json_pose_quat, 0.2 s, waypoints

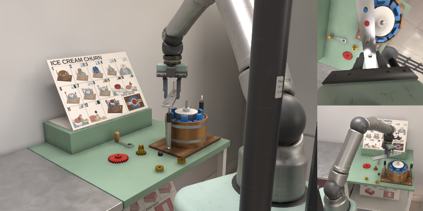R 594 -57 229, 0 1 -100, -61 -79 0, 36. Base. Camera -409 505 512, 86 -43 -27, -45 -89 -1
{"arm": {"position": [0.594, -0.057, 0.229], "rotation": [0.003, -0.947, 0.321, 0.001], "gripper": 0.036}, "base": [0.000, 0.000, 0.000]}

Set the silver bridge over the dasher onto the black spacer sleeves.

{"arm": {"position": [0.609, -0.093, 0.234], "rotation": [-0.001, -0.887, 0.461, 0.002], "gripper": 0.022}}
